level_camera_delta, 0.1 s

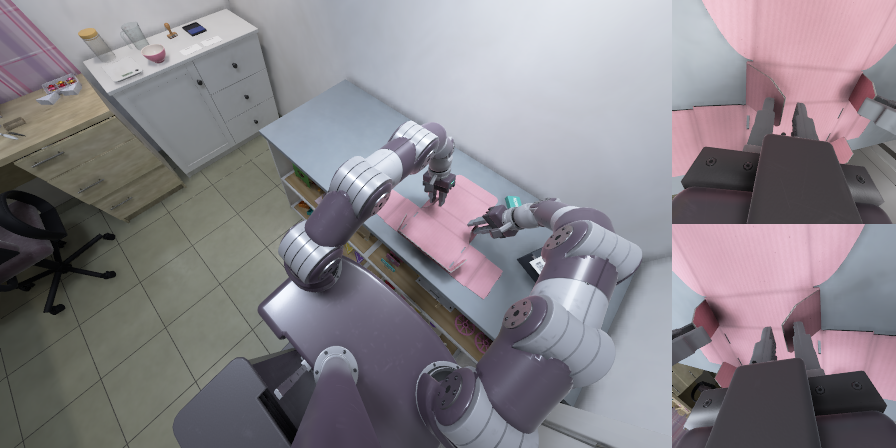R 497 723 349, -27 93 26, 65 38 -66, 25. L 383 721 459, 27 93 -26, 65 -38 -66, 25. Base. Camera 790, 0 89 45, 100 0 0

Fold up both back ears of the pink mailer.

R490519509502500502500 L510519490498500498500 B500500500
